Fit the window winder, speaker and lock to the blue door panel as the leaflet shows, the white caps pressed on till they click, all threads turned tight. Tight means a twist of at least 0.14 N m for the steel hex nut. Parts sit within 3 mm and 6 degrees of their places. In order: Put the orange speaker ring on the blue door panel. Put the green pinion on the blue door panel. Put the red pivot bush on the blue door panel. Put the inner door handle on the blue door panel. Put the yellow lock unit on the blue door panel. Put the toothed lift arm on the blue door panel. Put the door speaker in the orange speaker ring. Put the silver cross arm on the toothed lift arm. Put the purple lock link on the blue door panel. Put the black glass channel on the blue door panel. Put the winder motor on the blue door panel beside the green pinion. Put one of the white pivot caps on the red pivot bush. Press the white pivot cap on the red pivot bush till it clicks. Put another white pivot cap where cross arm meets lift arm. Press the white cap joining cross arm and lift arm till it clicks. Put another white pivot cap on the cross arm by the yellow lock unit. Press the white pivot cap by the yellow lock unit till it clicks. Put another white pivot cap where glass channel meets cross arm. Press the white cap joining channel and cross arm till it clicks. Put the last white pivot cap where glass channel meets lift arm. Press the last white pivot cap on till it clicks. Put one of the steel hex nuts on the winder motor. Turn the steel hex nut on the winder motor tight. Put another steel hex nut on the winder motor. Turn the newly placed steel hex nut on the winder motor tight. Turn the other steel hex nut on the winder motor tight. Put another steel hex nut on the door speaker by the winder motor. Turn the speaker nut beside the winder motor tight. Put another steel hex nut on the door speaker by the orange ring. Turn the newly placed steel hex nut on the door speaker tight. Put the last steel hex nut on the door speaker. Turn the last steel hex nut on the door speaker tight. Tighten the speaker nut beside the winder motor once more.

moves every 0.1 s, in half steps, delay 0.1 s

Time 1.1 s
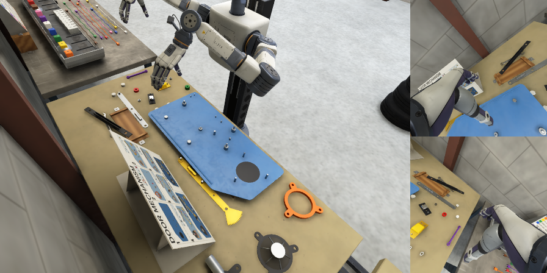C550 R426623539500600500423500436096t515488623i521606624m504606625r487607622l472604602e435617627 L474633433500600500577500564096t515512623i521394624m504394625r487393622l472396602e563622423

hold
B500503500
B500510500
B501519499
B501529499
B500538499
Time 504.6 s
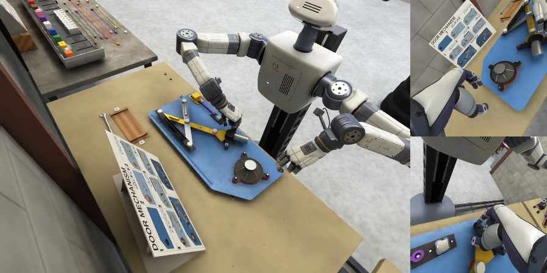C550 R542688425500600500599500484020t515526625i514579627m506544575r490540566l478539559e489633501 L587663356500600500597500524047t515484624i524422625m506422625r490459566l479461560e689639354

R481502485i500488498
R486500494i501487498
R492500500i501488498
R497500503i501495500
R499500504i500501501
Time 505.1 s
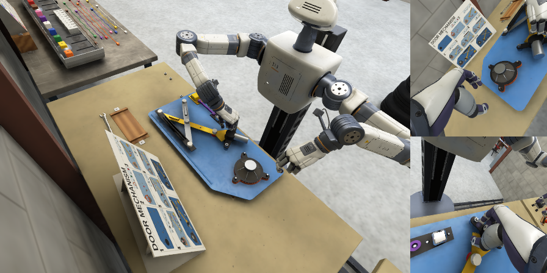C550 R540688424500600500599500483013t515526625i515564625m507544575r490540566l478539559e489633500 L586663356500600500597500524047t515484624i524422625m506422625r490459566l479461560e689639354

R502500508i500503501
R504500513
R509500516
R512502517i500502500
R515502516i500504501
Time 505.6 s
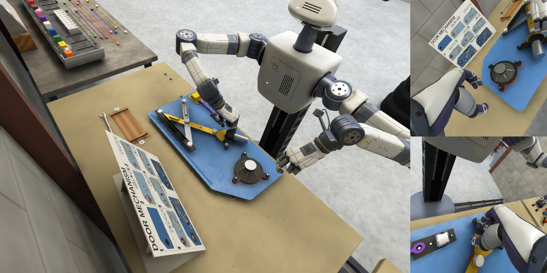C550 R541688426500600500599500483012t515526625i515562624m507544575r490540566l478539559e488633503 L586663356500600500597500524047t515484624i524422625m506422625r490459566l479461560e689639354

R515500516i500507501e500492506
R516502512i499509502
R514500506i499511502
R510500499i498510502
Ri498509501
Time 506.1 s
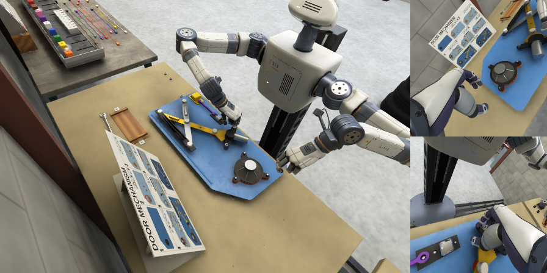C550 R544688429500600500599500483015t515526625i515569626m507544575r490540566l478539559e488632504 L586663356500600500597500524047t515484624i524422625m506422625r490459566l479461560e689638354

R502500493
R497500490i499501500
R494500487i500499500
R490500482i500498500
R487500479i499496499
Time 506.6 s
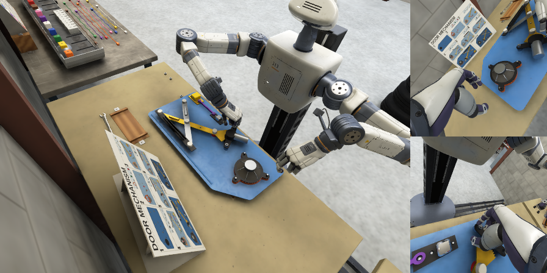C550 R544688427500600501599500484019t515526625i516575627m506544575r490540566l478539559e488632502 L586663357500600500597500524047t515484624i524422625m506422625r490459566l479461560e689638354

R483500478i499494499
R483500480i499491498
Ri499487498
R489502491i499483497
R491502498i500482497
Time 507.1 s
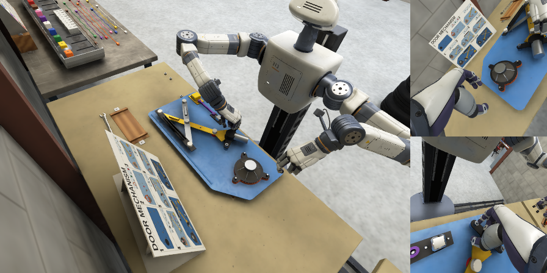C550 R542688424500600500599500484017t515526625i514573626m507544575r490540566l478539559e489633500 L587664356500600500597500524047t515484624i524422625m506422625r490459566l479461560e689638354

Ri502483497
Ri501486497
R492502502i502485497
R487502500
R489500499i500495499
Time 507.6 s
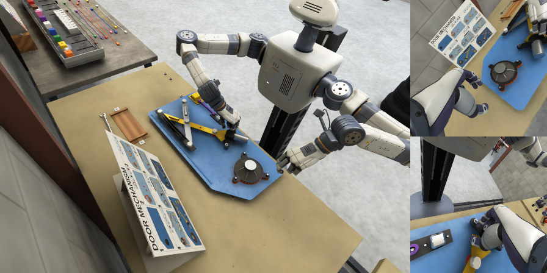C550 R540688424500600500599500483010t515526625i516558623m507544575r490540566l478539559e489633500 L586663356500600500597500524047t515484624i524422625m506422625r490459566l479461560e689638354

R494500500i499507502
R499500502i499509503
R502500506i499508502
R503500511
R507500515
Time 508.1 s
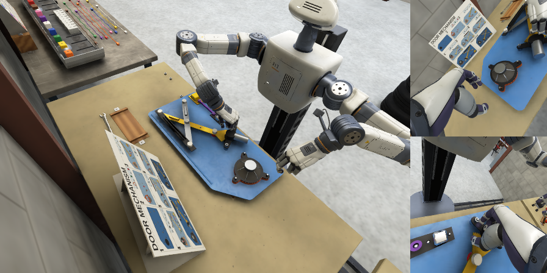C550 R540688425500600500599500483014t515526625i515565625m507544575r490540566l478539559e489633501 L586663356500600500597500524047t515484624i524422625m506422625r490459566l479461560e689638354

R509500516
R513502517e499490511
R517502516i500505501e500490506
R517500514i500507501e498496509
R515500508i499509502
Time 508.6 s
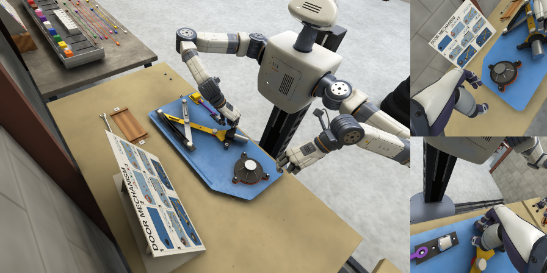C550 R542688429500600500599500483012t515526625i516562624m507544575r490540566l478539559e488632504 L586663356500600500597500524047t515484624i524422625m506422625r490459566l479461560e689638354

R512500505i499511502
R508500500i498509501
R505500494
R501500489
R496500487i499501500
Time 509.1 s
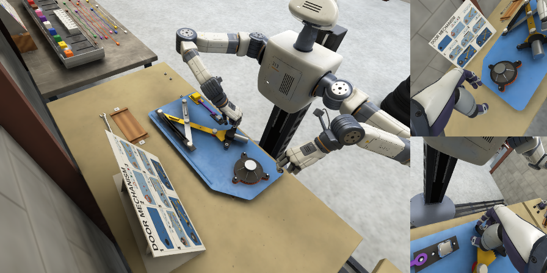C550 R544688428500600500599500484018t515526625i515574626m507544575r490540566l478539559e488632503 L586663356500600500597500524047t515484624i524422625m506422625r490459566l479461560e689638354

R492500486i500498500
R488500483i500496500
R483500480i499494500
R481502479i499491499
R479502479i499488498
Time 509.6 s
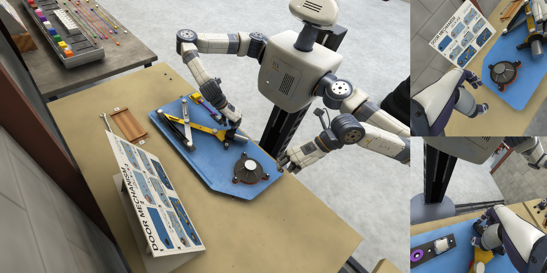C550 R542688425500600500599500484021t515526625i514579627m506544575r490540566l478539559e489633500 L587663357500600500597500524047t515484624i524422625m506422625r490459566l479461560e689638354

R481502487i500484498
R484500496i501484498
Ri501492498
R499500504i500501500
R502502506i500505501
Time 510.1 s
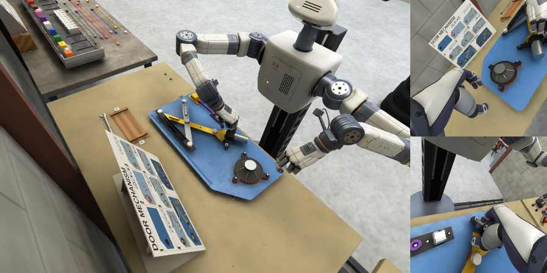C550 R540688424500600500599500483012t515526625i515562624m507544575r490540566l478539559e489633500 L586663356500600500597500524047t515484624i524422625m506422625r490459566l479461560e689638354

R503502511
R507500515
R509500516
R513500517e499490511
R518500518i499505501
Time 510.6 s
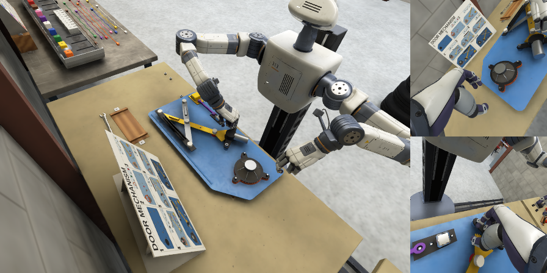C550 R541688427500600500599500483012t515526625i516562625m507544575r490540566l478539559e488633503 L586663356500600500597500524047t515484624i524422625m506422625r490459566l479461560e689638354

R517500514i499507501
R515502508i499509501
R514500504i499511502
R510500499i499511502
R505500494i499507501
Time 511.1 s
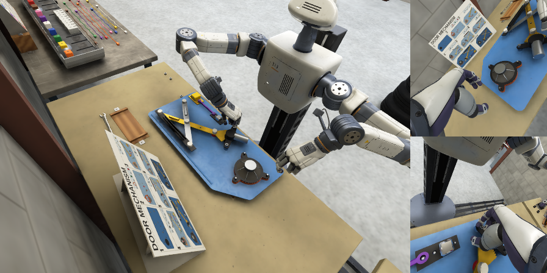C550 R544688429500600500599500483016t515526625i515571626m507544575r490540566l478539559e488632504 L586663356500600500597500524047t515484624i524422625m506422625r490459566l479461560e689639354

R499500490i499504500
R495500489i499500500
R492500486i499498500
R493498483i499496500
R499496482i499494499
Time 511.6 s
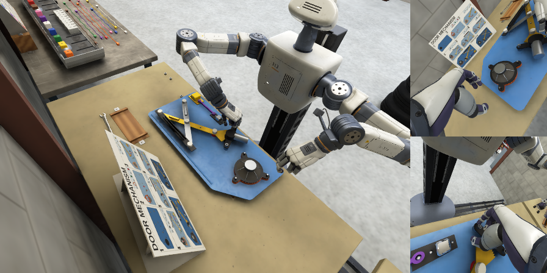C550 R544688427500600500599500484019t515526625i515576627m507544575r490540566l478539559e489632502 L587663357500600500597500524047t515484624i524422625m506422625r490459566l479461560e689639354

R509492483499494498500i499491499
R520488490500470492500i500489498
R527484498500442487500i501490498e510516445
R520488502501422489500i501496499e519512423
R508492500501422496500i500501500e522506422
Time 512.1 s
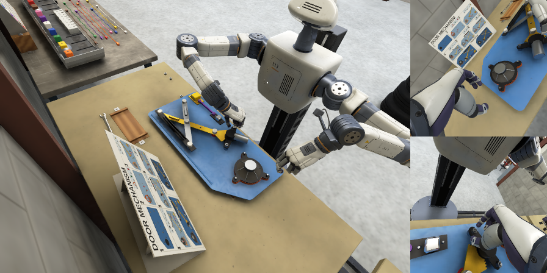C550 R548685425506600502597494524013t515526625i515565625m507544575r490540566l478539559e491634491 L586663356500600500597500524047t515484624i524422625m506422625r490459566l479461560e689638354

R502498499501450498500e515502454
Le500504500
hold
hold
hold
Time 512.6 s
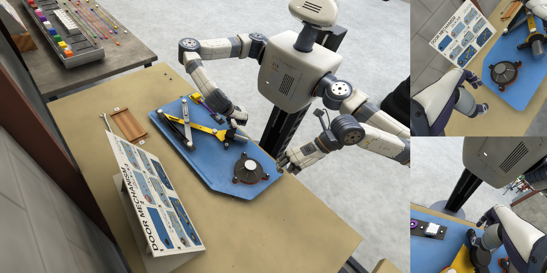C550 R548685425507600503592493538014t515526625i515567625m507544575r490540566l478539559e493634485 L586663356500600500597500524047t515484624i524422625m506422625r490459566l479461560e689638354

hold
R499502498500494500500
R500504500500488500500
R502506499498484501500
R501510498498486501500
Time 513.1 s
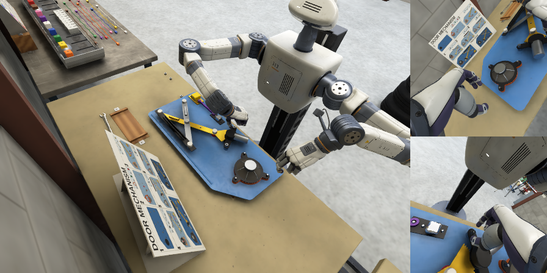C550 R548686425506600503590493544014t515526625i515567625m507544575r490540566l478539559e493635483 L586663356500600500597500524047t515484624i524422625m506422625r490459566l479461560e689638354

R501514498
R500518500
R501514502
hold
R500504500
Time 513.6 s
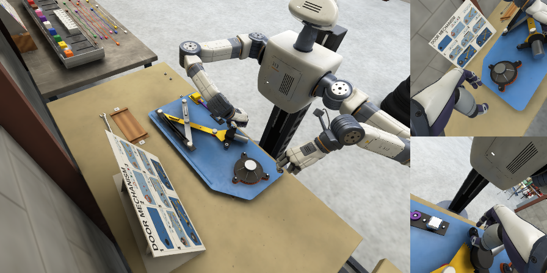C550 R548688425506600502588494547014t515526625i515567625m507544575r490540566l478539559e494636482 L586663356500600500597500524047t515484624i524422625m506422625r490459566l479461560e689638354

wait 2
Rt500506500i500497501
hold
R500504500502498499500i500496500
Rt500507500i501493500
Rt500506500i501493500
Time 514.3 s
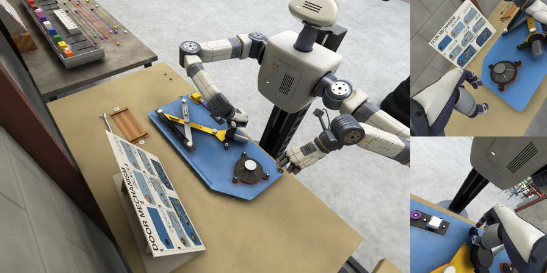C550 R548688425506600503588494548009t515529625i515563626m507544575r490540566l478539559e494636482 L586663356500600500597500524047t515484624i524422625m506422625r490459566l479461560e689638354

Rt500507500
Rt500508499i500498499
Rt500509499i500499499
Rt500504499i501496499
Rt501514495i503484495m500500498r500500499l501500499
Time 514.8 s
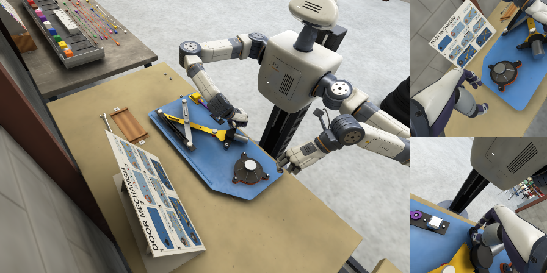C550 R548688425506600503588494548001t515535625i517558626m507544574r490540565l479539559e494636482 L586663356500600500597500524047t515484624i524422625m506422625r490459566l479461560e689638354

Rt502525489i505473489m500500497r500500497l501500497
Rt504533484i506467483m500500497
Ri506469484m500500497r500500497
Rt504532485m500500497r500500497l500500498
Rm500500497l501501498
Rm500500497r500500497l501501498
Rm500500497r500500497l500501498
R501504502500504500500
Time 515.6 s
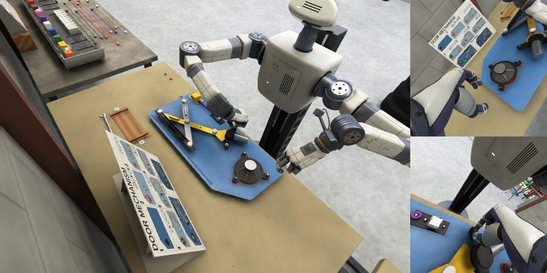C550 R548688425506600503588494548000t515536625i516557626m507544568r490540560l479540554e494636481 L586663356500600500597500524047t515484624i524422625m506422625r490459566l479461560e689638354

R501504502500516500500m500500497r500501497l500500498
R501504502502528499500
R501504502502536499500
R500504500499540498500m500501497r499501499l500501499
R500504500499540498500
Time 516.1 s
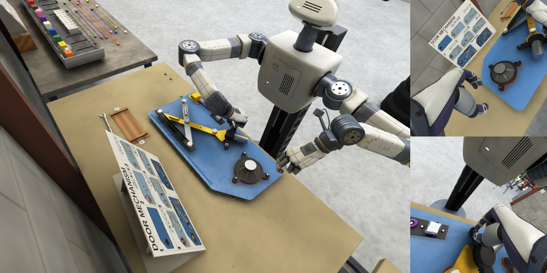C550 R548688425506600502596494528000t512536624i516557626m507544564r490541557l479541552e492637488 L586663356500600500597500524047t515484624i524422625m506422625r490459566l479461560e689638354

R500504500500538500500t509531485r499501499e489498539
R501504498500526500500
R501504498
Rt513531486r500501499
hold
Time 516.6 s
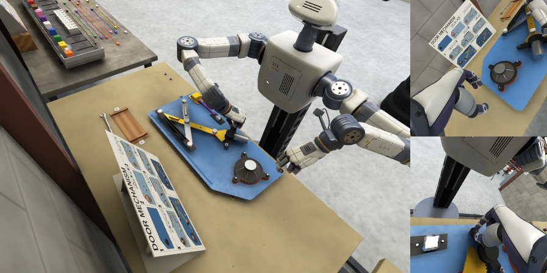C550 R548688425507600501599493510000t510536624i516557625m507545562r490542556l478542551e490636493 L586663356500600500597500524047t515484624i524422625m506422625r490459566l479461560e689638354

hold
R499504498500504500500
R499504498500506500500t514532485i506471485r500501500
R499504498500508500500
R499504498500508500500
hold
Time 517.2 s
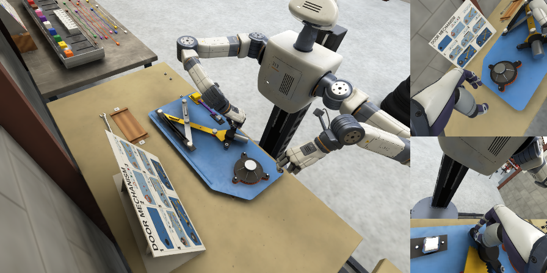C550 R548688425506600500600494506000t510536624i516557625m507545562r490543556l478542551e490636494 L586663356500600500597500524047t515484624i524422625m506422625r490459566l479461560e689638354

Rt516532485
hold
hold
R499504498502506499500
R499504498502508499500
R499504498500510500500t517533484
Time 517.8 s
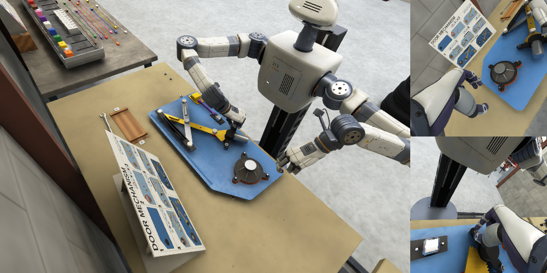C550 R548688425507600501600493503000t510536624i516557625m507545562r490543556l478542551e490636495 L586663356500600500597500524047t515484624i524422625m506422625r490459566l479461560e689638354

R499504498500508500500
R500504500500506500500
R500504506
Rt510530485i506473486
hold
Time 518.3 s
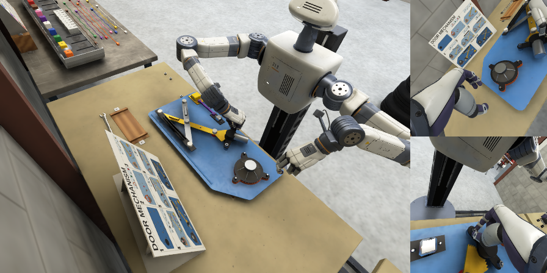C550 R548688423506600500600494499000t516538624i516556625m507545562r490543556l478542551e490636495 L586664356500600501597500524047t515484624i524422625m506422625r490459566l479461560e689638354

hold
Rt506516494i503485494
Rt500499500i500499500
Rt500498500i500502500
Rt501496500i499504500
Rt502490500i499509499m500500502r500499502l500499501
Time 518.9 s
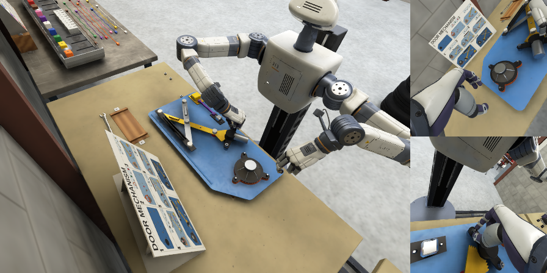C550 R548688425506600500600494499004t513534624i515560626m507545562r490543556l478542551e490636495 L586663356500600500597500524047t515484624i524422625m506422625r490459566l479461560e689638354

Rt503489500i499510499m500497504r500497503l501497503
Rt503490500i500507499m500499505r500499505l501498505
Rt500496500i500502500m500498505r500499503
Rt499501501m499500506r500501505l500500502
Rm499500506r500499505l500500502
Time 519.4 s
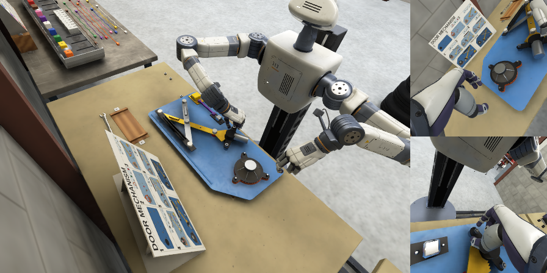C550 R548689425507600500600493499016t516524624i515568625m507543569r490541561l479539556e489637496 L586663356500600500597500524047t515484624i524422625m506422625r490459566l479461560e689638354

R500494500
R500482500500498500500t500501500m500500502r500499503l500500502
R500478500500490500500m500501502l500500502e502482493
R500486500500478500500 Le500500500
R502496499500470500500
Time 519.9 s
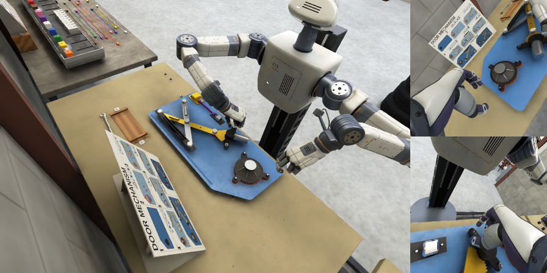C550 R548686425506600501599493509015t515526625i515568625m506544574r490540566l478539559e490634494 L586663356500600500597500524047t515484624i524422625m506422625r490459566l479461560e689639354

R501498498500464500500l501500501
R500500500500462500500
R500500500500460500500
R500500500502460499500
R502500499502462499500
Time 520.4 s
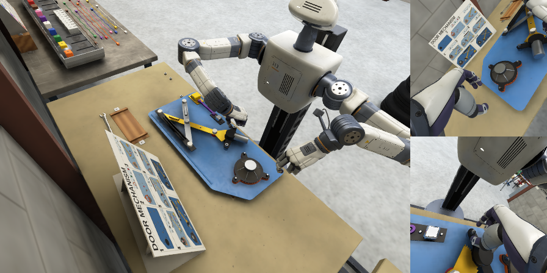C550 R548686425506600503591493541015t515526625i515568625m506544574r490540566l479539560e493635485 L586663356500600500597500524047t515484624i524422625m506422625r490459566l479461560e689638354

R502500499500468500500
R500500500500476500500
R500500500500486500500
hold
hold
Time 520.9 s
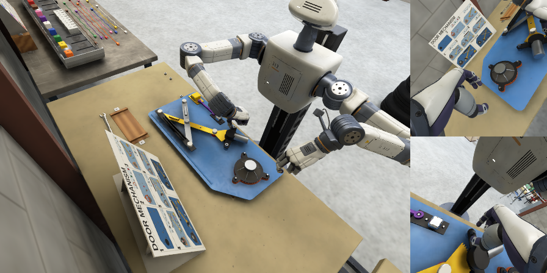C550 R548686425506600504584493554015t515526625i515568625m506544574r490540566l479539560e495636480 L586663356500600500597500524047t515484624i524422625m506422625r490459566l479461560e689638354

hold
R498506501
R498512501e500502500
R499516502e500502500
R500516500e500502500
hold
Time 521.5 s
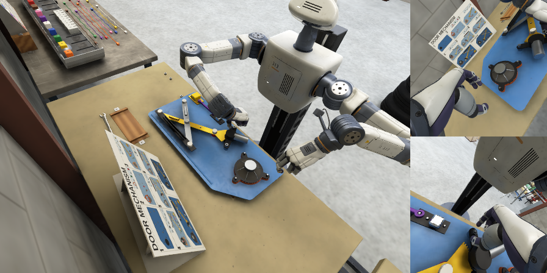C550 R548688425506600504584493553015t515526625i515568625m506544574r490540566l479539560e494637480 L586663356500600500597500524047t515484624i524422625m506422625r490459566l479461560e689638354

R500504500
hold
hold
Rt500505500i500496500
hold
Rt500506500i500496500
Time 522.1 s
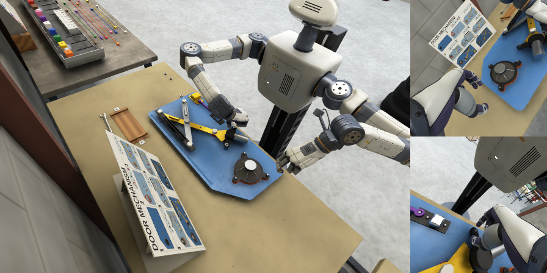C550 R548688425505600504584493553010t515529625i515565625m506544574r490540566l479539560e494637480 L586663356500600500597500524047t515484624i524422625m506422625r490459566l479461560e689638354

Rt500506499i500496500
Rt500506499i500496500
Rt500505500i500496500
Ri501496500
Rt500498500i501496500
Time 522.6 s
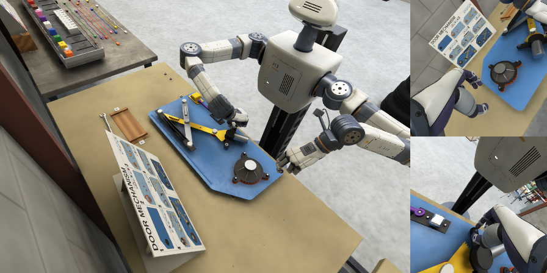C550 R548688425506600504584493553003t515534625i516560625m506544574r490540566l479539560e494637480 L586663356500600500597500524047t515484624i524422625m506422625r490459566l479461560e689638354

Ri501495500
Rt500508498i500494498m500500499r500500499
Rt501521493i502484493m500500497r500500497l500500498
Rt503531487i504475487
Rt504532486i506473486m500500497r500500497l501500497
Ri505473486m500500497r500500497
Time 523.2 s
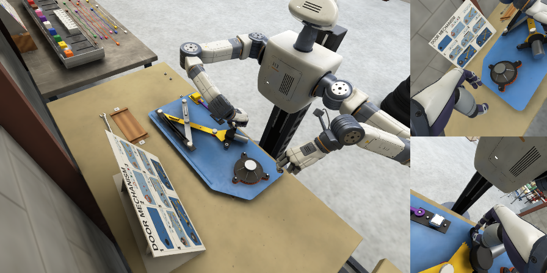C550 R548688425506600504584493553000t515536624i517557625m506544572r490540563l479539557e494637480 L586663356500600500597500524047t515484624i524422625m506422625r490459566l479461560e689638354

Rt504530487m500500497r500500497l501501497
Rm500500497r500500497
Rt504530486m500500497r500500497l500500498
R501502502500502500500m500500497r500500497l500500498
R501504502500512500500
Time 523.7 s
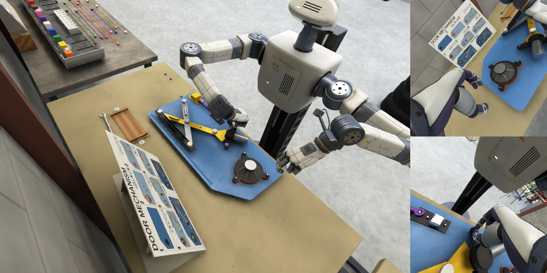C550 R548688425506600504585493553000t515536624i517557625m506544567r490540559l479540554e494637480 L586663356500600500597500524047t515484624i524422625m506422625r490459566l479461560e689638354

R502504501500526500500m500500497r500501498l500501498
R502504501500534500500
R502504501499534498500
R502504499499522498500t506530486m500501498r499501499l500501499
hold
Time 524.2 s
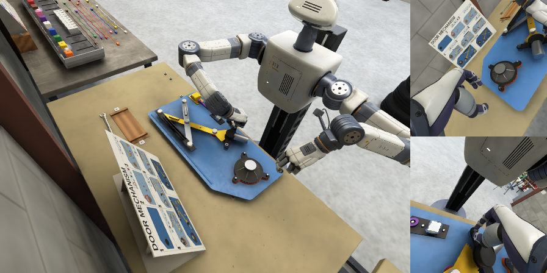C550 R548688425506600502594493532000t512536624i517557625m506545564r490541557l479541552e492637487 L586663356500600500597500524047t515484624i524422625m506422625r490459566l479461560e689638354

hold
R502504499500506500500t508529486r500502499
R502504499500512500500
R502504499500516500500e494498514
R502504499499514498500t509529486
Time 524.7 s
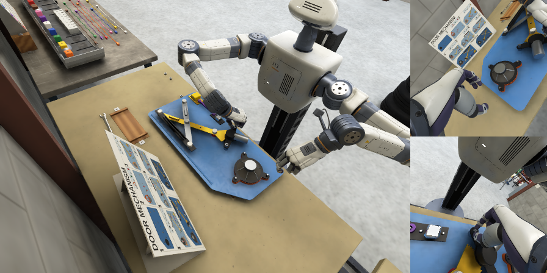C550 R548688425506600502596494526000t512536623i517557625m506545563r490543556l478541551e491637489 L586663356500600500597500524047t515484624i524422625m506422625r490459566l479461560e689638354

R502504499499510498500
Rt511530487
hold
R502504499502500499500
hold
